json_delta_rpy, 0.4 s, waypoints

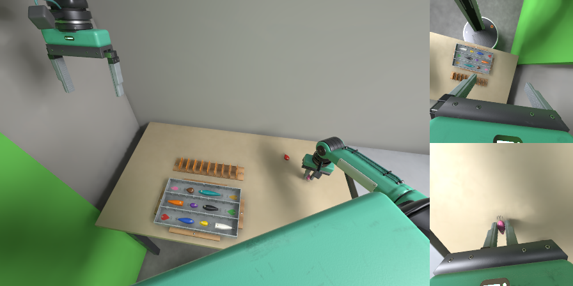R 408 -575 871, -1 1 -100, 64 77 0, 17. L 583 115 1380, -24 14 -96, 41 91 3, 110. Base. Head -19 50. Camera 127 -27 1648, 60 -21 -77, -32 -95 0

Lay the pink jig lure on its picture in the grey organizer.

{"right": {"position": {"x": 0.3, "y": 2.1, "z": 6.0}, "rotation": {"roll": 0.1, "pitch": 0.1, "yaw": 0.5}, "grip": 0.14}, "left": {"position": {"x": 0.0, "y": -0.2, "z": 0.0}}, "base": {"forward": 0.0, "left": -0.1, "turn_left": 0.0}}
